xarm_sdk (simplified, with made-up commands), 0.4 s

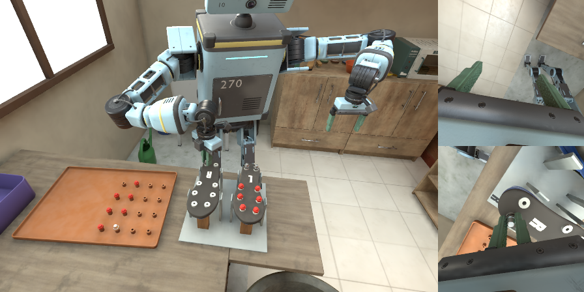R 361 -206 155, 0 -1 -100, 85 52 -1, 16. L 377 331 249, 0 1 -100, -20 -98 0, 100. Base. Camera 1040 -307 768, -77 17 -62, 20 98 1
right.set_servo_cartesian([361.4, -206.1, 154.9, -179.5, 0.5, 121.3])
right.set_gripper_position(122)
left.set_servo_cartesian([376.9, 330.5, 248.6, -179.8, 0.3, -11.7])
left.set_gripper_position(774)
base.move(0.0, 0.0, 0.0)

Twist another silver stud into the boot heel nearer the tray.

right.set_servo_cartesian([361.7, -206.0, 153.7, -179.6, 0.8, 74.4])
right.set_gripper_position(0)
left.set_servo_cartesian([377.2, 330.4, 248.3, -179.7, 0.3, -11.7])
base.move(0.0, -0.2, 0.0)
